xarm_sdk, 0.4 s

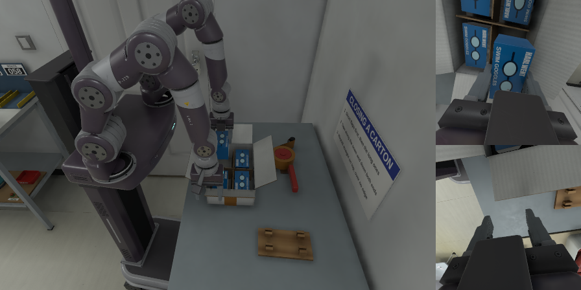R 327 -142 193, -1 0 -100, 99 12 -1, 62. L 314 159 176, -1 0 -100, -99 -12 1, 57. Base. Camera 480 -647 868, -17 73 -66, 98 19 -4
right.set_servo_cartesian([327.4, -141.5, 192.8, -179.6, 0.2, 97.0])
right.set_gripper_position(557)
left.set_servo_cartesian([313.9, 159.0, 175.9, 179.5, 0.1, -83.1])
left.set_gripper_position(512)
base.move(0.0, 0.0, 0.0)

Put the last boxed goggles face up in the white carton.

right.set_servo_cartesian([328.2, -141.4, 192.4, -179.6, 0.3, 97.0])
left.set_servo_cartesian([314.6, 158.9, 122.6, 172.8, -0.3, -83.5])
left.set_gripper_position(479)
base.move(0.1, 0.0, 0.0)
